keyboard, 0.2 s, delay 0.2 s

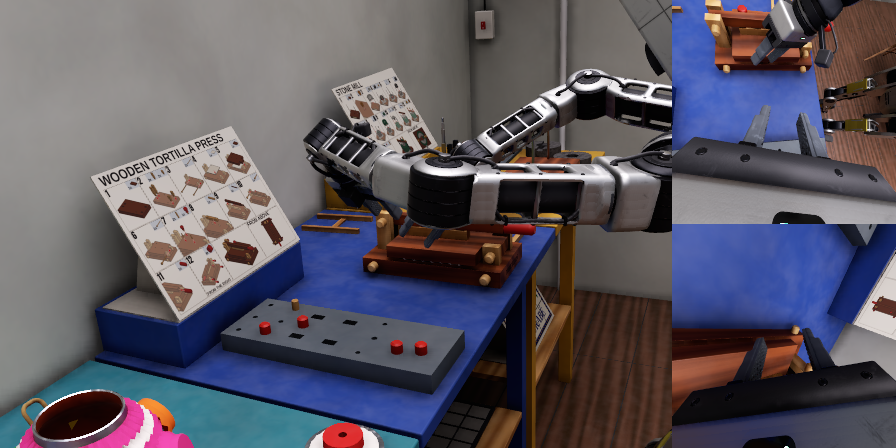R 124 522 1395, -54 81 23, -84 -53 -12, 51. L 55 406 1231, 44 76 47, 73 0 -68, 38. Base. Camera 643, -3 33 95, 100 9 0

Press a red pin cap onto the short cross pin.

R> a6 f5 s17 i11 q13 l2
